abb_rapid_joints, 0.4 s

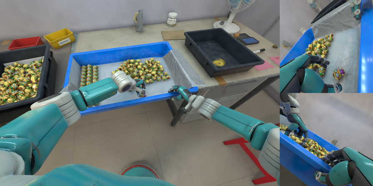R joints 61 32 -98 62 -145 -21 -122, 428 -38 844, 17 62 -76, 77 40 50, 19, tips 10 15 82, 14 44 83, 3 43 83, -8 44 80, -19 43 72. L joints 47 32 -61 75 -138 40 -144, 428 96 820, -1 -23 -97, -99 16 -3, 40, tips 10 -6 82, 15 -56 82, 4 -56 82, -7 -27 44, -15 -26 40. Torso joints 387. Head 15 54. Camera 108 19 1267, 56 15 -81, 26 -97 0
T_ROB_R: MoveAbsJ [61.0,31.6,-97.8,62.1,-144.6,-20.5,-122.0], vmax, fine, tool0;
T_ROB_R: g_MoveTo 18.6;
T_ROB_R: Set_thumb [10.0,15.1,82.4];
T_ROB_R: Set_index [13.9,43.8,83.0];
T_ROB_R: Set_middle [2.8,43.5,82.8];
T_ROB_R: Set_ring [-8.2,43.8,80.4];
T_ROB_R: Set_little [-18.6,43.3,72.0];
T_ROB_L: MoveAbsJ [46.6,32.4,-60.7,75.1,-137.6,40.3,-144.1], vmax, fine, tool0;
T_ROB_L: g_MoveTo 40.0;
T_ROB_L: Set_thumb [9.8,-5.8,82.0];
T_ROB_L: Set_index [15.5,-55.7,82.3];
T_ROB_L: Set_middle [4.2,-55.8,82.4];
T_ROB_L: Set_ring [-6.8,-26.6,43.9];
T_ROB_L: Set_little [-14.5,-26.0,39.7];
Set_torso [387.0];
Set_head [14.9,54.2];

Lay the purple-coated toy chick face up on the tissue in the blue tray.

T_ROB_R: MoveAbsJ [61.0,31.7,-97.7,62.3,-144.6,-20.5,-122.1], vmax, fine, tool0;
T_ROB_R: g_MoveTo 0.5;
T_ROB_R: Set_thumb [9.9,22.9,81.7];
T_ROB_R: Set_index [14.0,38.1,82.4];
T_ROB_R: Set_middle [2.7,40.5,82.3];
T_ROB_R: Set_ring [-8.2,35.9,80.5];
T_ROB_R: Set_little [-17.9,39.7,72.2];
T_ROB_L: MoveAbsJ [47.2,30.5,-61.6,71.2,-137.3,38.8,-146.1], vmax, fine, tool0;
T_ROB_L: g_MoveTo 40.3;
T_ROB_L: Set_thumb [9.5,-5.5,81.8];
T_ROB_L: Set_middle [4.2,-55.7,82.2];
T_ROB_L: Set_little [-14.1,-26.0,39.1];
